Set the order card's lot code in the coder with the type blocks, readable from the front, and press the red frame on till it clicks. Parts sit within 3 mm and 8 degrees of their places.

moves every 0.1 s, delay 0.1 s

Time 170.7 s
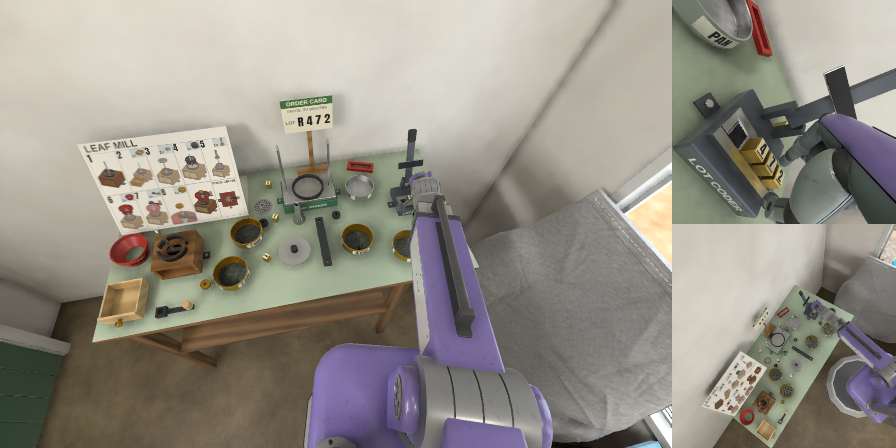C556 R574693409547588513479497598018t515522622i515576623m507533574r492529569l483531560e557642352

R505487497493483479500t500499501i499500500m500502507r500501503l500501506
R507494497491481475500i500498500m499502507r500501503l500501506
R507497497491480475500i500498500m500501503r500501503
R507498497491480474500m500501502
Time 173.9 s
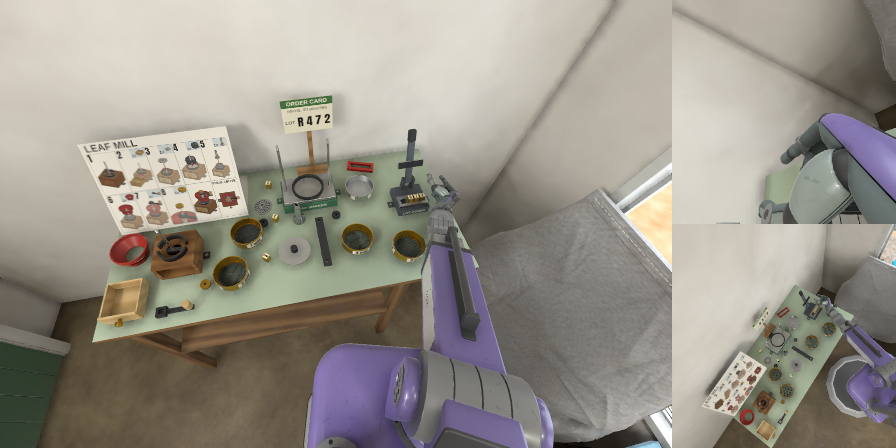C556 R585685420465497594585540533025t515517622i515578623m507536586r492531578l482532570e571667343

R495504514494480473500
R494504514494479473500
R494504515493479473500
R494504515493478474500
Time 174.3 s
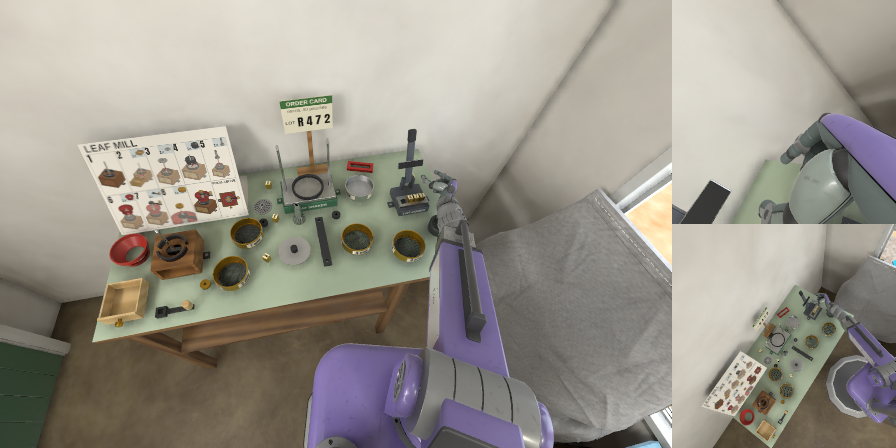C556 R582688426445521581583512554025t515517622i515578623m507536586r492531578l482532570e579666348

R493504515493477475500
R493504513493476476500
R493504513492475476500
R492504513492474477500
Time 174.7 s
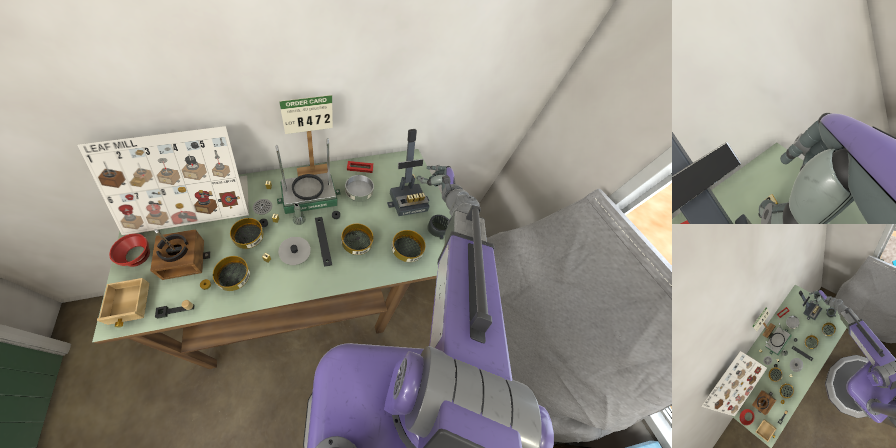C556 R578691431435549558563492577025t515517622i515578623m507536586r492531578l482532570e586662358

R492504513492474478500
R491504511491474480500
R491503510491474480500
R491502510491474481500
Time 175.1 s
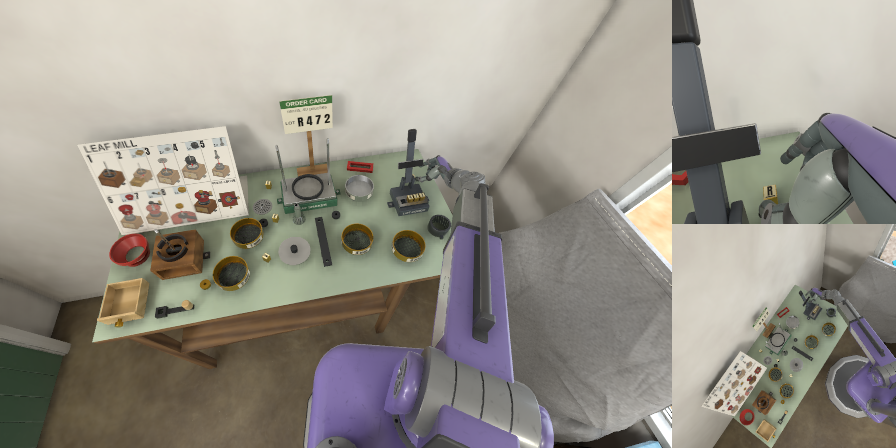C556 R575694435438574528528488595025t515517622i515578623m507536586r492531578l482532570e592655372

R492502509492476483500
R493502507493480486500
R495501504495485490500
R497500501497492495500
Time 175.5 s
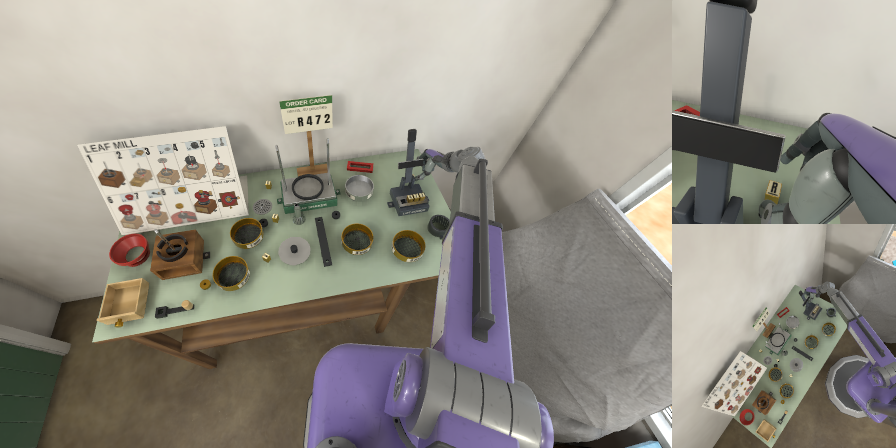C556 R572695438454589500493497600025t515517622i515578623m507536586r492531578l482532570e592648387

R500499500
hold
hold
hold
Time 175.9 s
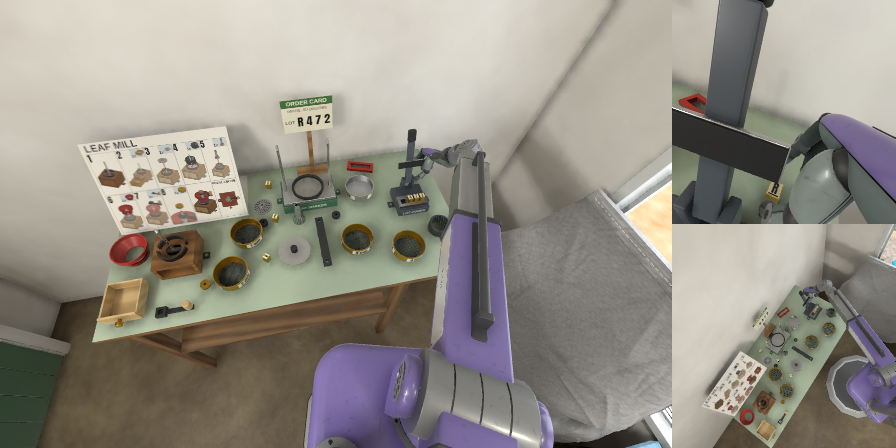C556 R572696439458590494486500599025t515517622i515578623m507536586r492531578l482532570e592647391

R500507499t500503500i500502500
R500515499t500507500i500498500
R500518500t500510500i500494500
R500514499t500511500i500493500
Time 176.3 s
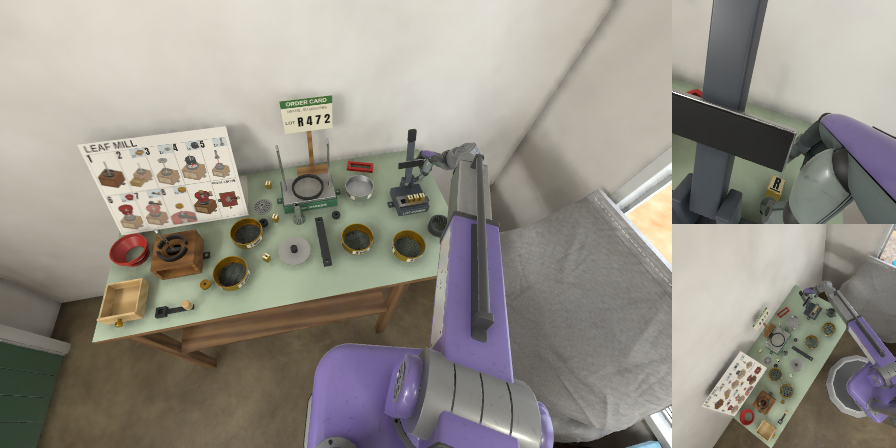C556 R572700439458590494486500599020t515522623i515577623m507536586r492531578l482532570e592649391

R500509499t500511500i500494500
R500505499t500504499i500494499
Rt500504499i500492499
hold
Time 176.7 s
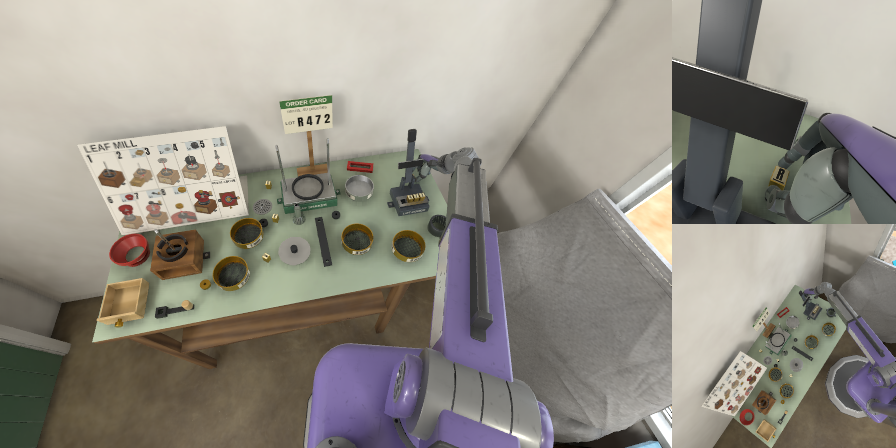C556 R572704439458590494486500599005t515532622i515568623m507536586r492531578l482532570e592654391

Rt500503500i500496500
Rt500500499i500503500
Rt501505498i501497500m500499499r500500498l501500499
Rt501510496i501491498m500498496r500499496l501499496
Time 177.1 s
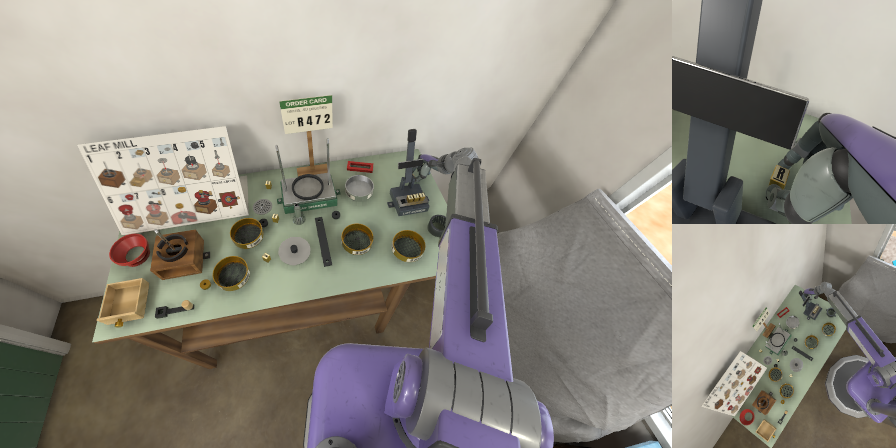C556 R572704439458590494486500599003t515533622i515566623m507536586r492531578l482532570e592654391

Rt501512496i501489498r500499496
Rt501513496i501489497m500498496r500499496l502499496
R500497499t501512496m500498496r500499496l502500496
R501494498i502488497m500499496r500499496l501500496
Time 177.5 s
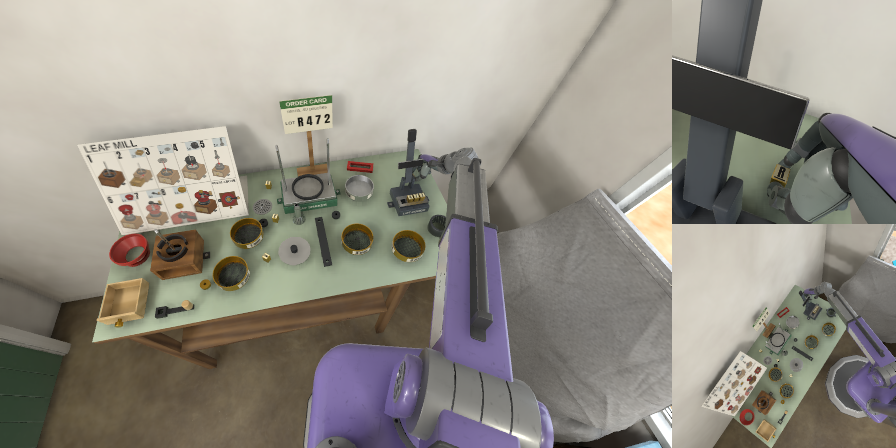C556 R572704439458590494486500599000t515536621i515565622m507534582r492530574l483531565e592654391

R503484495m500499496r500499496l501499496
R506474489m500499496r500499496l500499496
R515467473500499500500m500499496r500499496
R523467457500498500500m500499496r500499496l500500498
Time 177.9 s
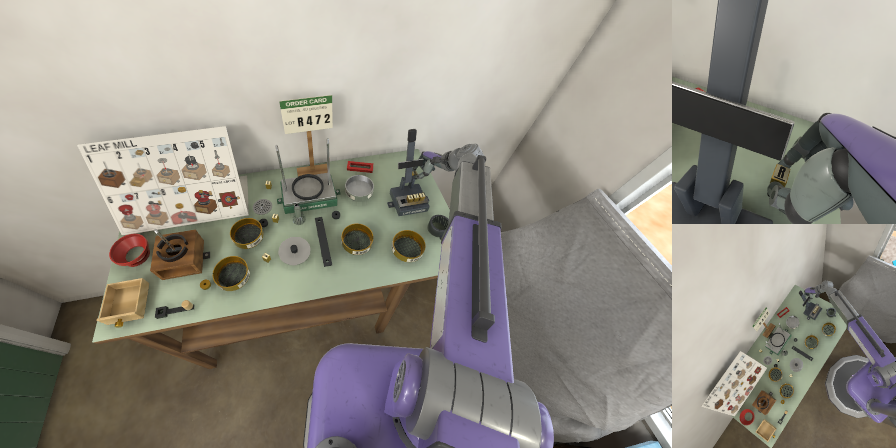C556 R573697436458590494486500599000t515536621i516565622m507532577r492529569l483530559e593649389

R526471446500498500500m500499496r500500496l500501498
R520475444500498500500
R495477453500497500500m500500497r500500497
R467480466499497500500
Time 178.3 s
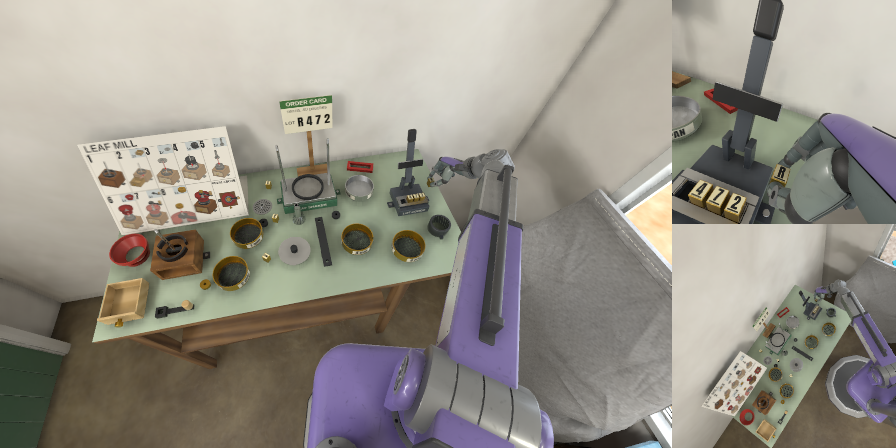C556 R582686415458591494484499599000t515536621i516565622m507531572r492528565l483531557e600639372

R446491481499497500500
R444503490
R459514493
R477519492500499501500
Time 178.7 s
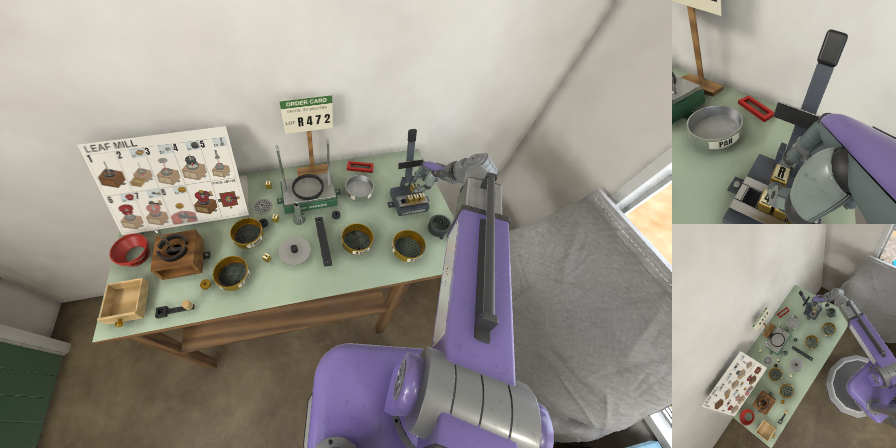C556 R563684408459591492481500598000t515536621i516565622m507532571r492528565l483531557e586635363

R492513493
hold
R500499499
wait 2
R501504498501501499500
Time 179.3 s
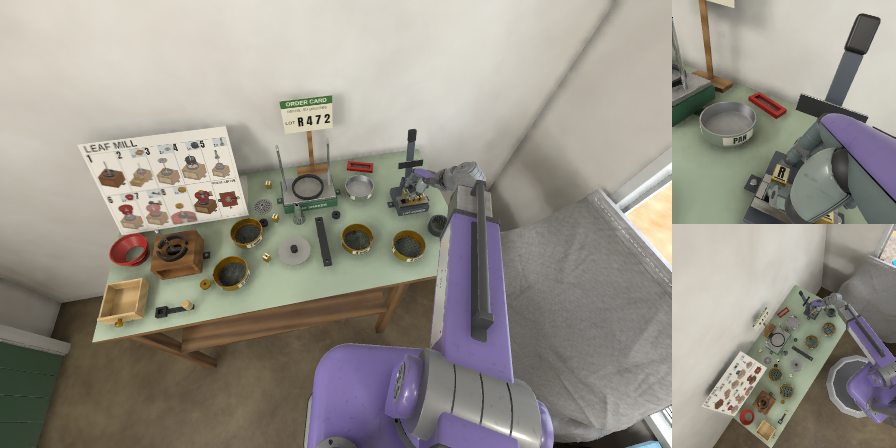C556 R559689406458590492480500598000t515536621i516565622m507532571r492528565l483531557e581640360

R501509497501502498500
R501512497501502499500
R500511498
R500509499501501500500
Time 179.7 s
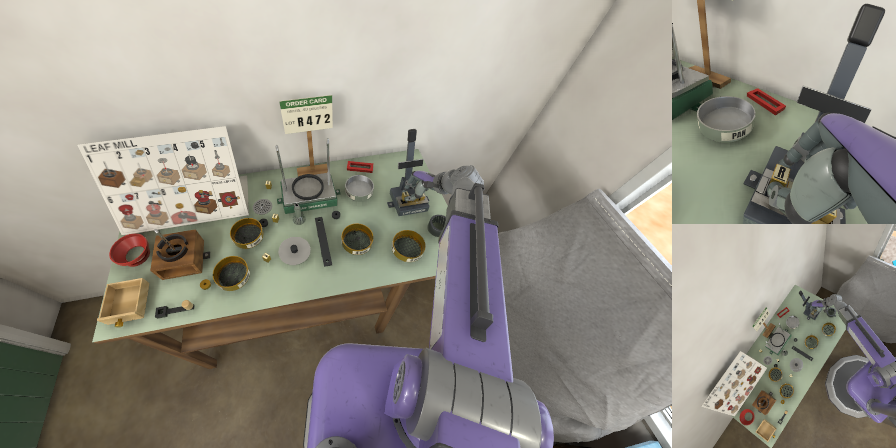C556 R559692406459591493482499598000t515536621i516565622m507532571r492528565l483531557e580642359

R500508499
R500507499
R501505499
R501502499
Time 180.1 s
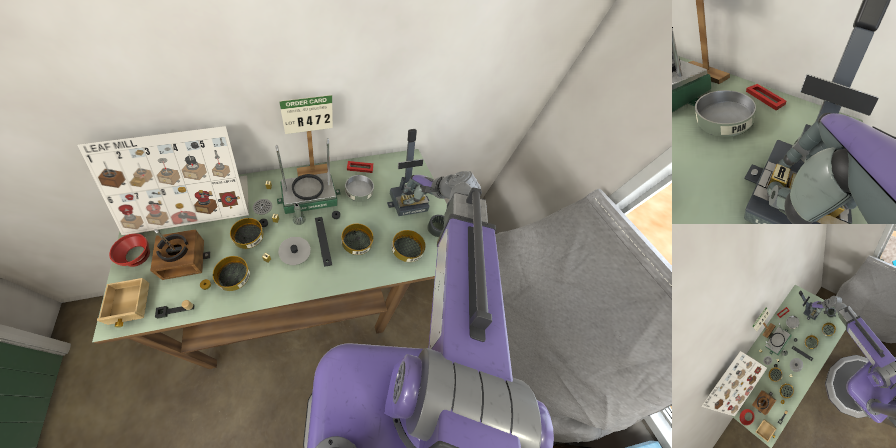C556 R559696406459591494483498599000t515536621i516565622m507532571r492528565l483531557e580645359

hold
hold
R500492500
R500484500
